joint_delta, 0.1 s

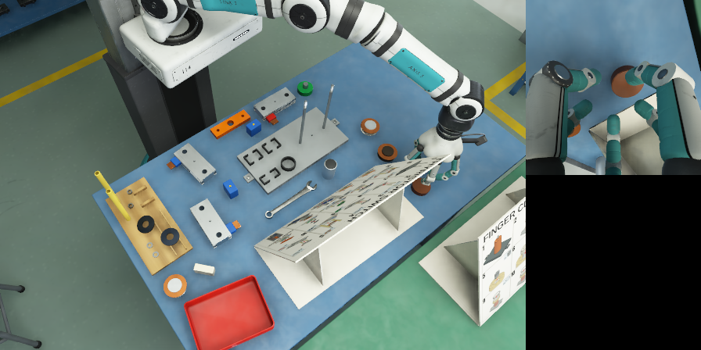R joints -26 73 44 -8 62 125, 730 295 57, 7 -11 -99, -8 -99 11, 55, tips 0 -36 147, 34 -11 146, 21 29 146, -21 29 146, -34 -11 146. Torso joints 723. Base. Camera 848 -406 1025, -36 33 -87, 67 74 0

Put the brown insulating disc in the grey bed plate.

R496531447507531353501i500500500m500500500r500500500l500500500 B500500500
